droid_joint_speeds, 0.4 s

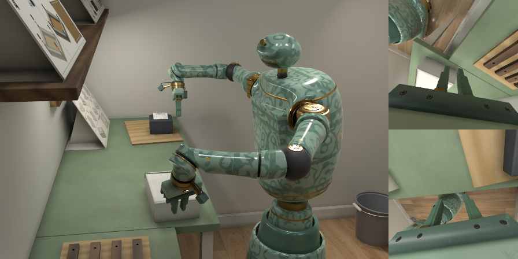R joints 96 94 -83 97 146 -106 -136, 395 -488 155, 4 37 -93, -11 -92 -37, 47. L joints 93 58 -82 79 137 -98 -25, 559 337 123, 1 -40 -92, 96 25 -10, 19. Torso joints 260. Base. Camera 779 1426 766, -22 -92 -33, -97 23 2

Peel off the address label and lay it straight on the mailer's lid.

[0.00, 0.00, 0.00, 0.00, 0.00, 0.00, 0.00, 0.58, 0.00, 0.00, 0.00, 0.00, 0.00, 0.00, 0.00, 0.83, 0.000, 0.040, -0.157, 0.000]
